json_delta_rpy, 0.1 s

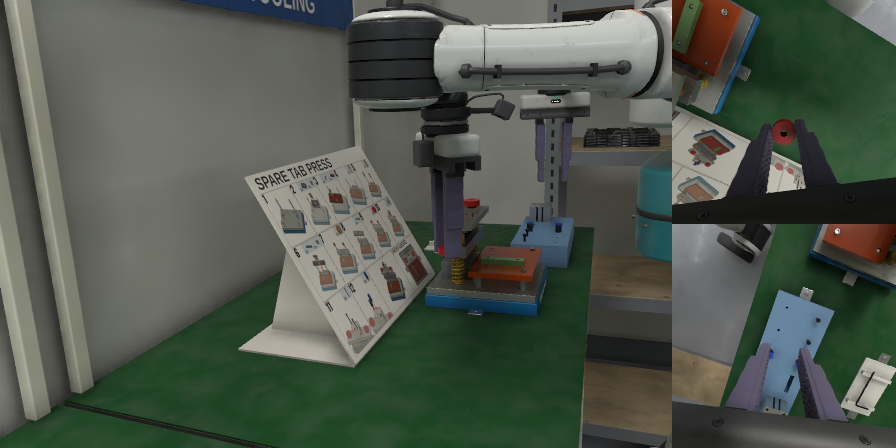R 360 -301 177, 0 0 -100, 91 42 0, 34. L 369 168 140, 0 0 -100, -75 66 0, 28. Base. Camera -11 934 370, 59 -78 -22, -80 -60 -6

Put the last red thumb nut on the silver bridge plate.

{"left": {"position": {"x": 8.5, "y": -22.2, "z": 9.7}, "rotation": {"roll": 0.2, "pitch": 0.1, "yaw": 5.4}, "grip": 0.00}}
